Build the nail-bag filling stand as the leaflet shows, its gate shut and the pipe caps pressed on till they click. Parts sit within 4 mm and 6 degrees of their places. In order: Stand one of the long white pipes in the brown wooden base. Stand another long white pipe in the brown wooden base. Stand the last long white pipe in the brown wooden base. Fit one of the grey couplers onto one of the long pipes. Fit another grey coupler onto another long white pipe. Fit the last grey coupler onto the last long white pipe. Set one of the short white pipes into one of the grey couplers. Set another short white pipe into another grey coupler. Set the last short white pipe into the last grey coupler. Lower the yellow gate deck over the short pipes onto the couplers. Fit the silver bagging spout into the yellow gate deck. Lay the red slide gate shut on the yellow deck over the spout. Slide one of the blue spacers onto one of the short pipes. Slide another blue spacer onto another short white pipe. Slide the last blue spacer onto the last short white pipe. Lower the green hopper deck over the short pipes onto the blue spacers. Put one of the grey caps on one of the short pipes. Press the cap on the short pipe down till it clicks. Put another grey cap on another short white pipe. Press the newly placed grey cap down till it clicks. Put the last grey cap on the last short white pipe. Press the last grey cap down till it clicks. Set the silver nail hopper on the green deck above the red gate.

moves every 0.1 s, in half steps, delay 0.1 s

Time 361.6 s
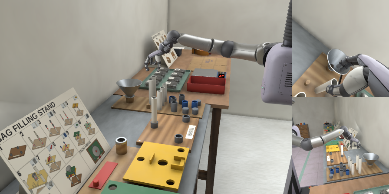C522 R507601600495599490409499540045t513510605i520568606m505568606r491534555e606574594

R490558541e478516486
R495558519509498495500e491520493
R499538506e500514498
hold
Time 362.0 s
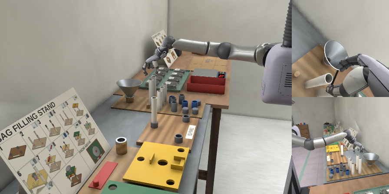C522 R506610607501600500407501538045t513510605i520568606m505568606r491534555e601575591

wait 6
R502496498
hold
hold
hold
R500516498t500504500i500495500m500495500
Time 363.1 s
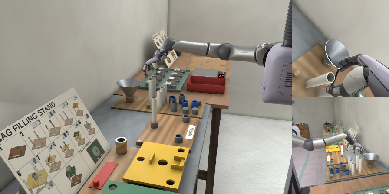C522 R506612607501600500408501538045t513510605i520568606m505568606r491534555e601576591

R501534496500498502500t500505500m500494500
R501556496i500494500
R500566498t500505500i500494500m500494500
R500564498t500504500i500493500m500494500
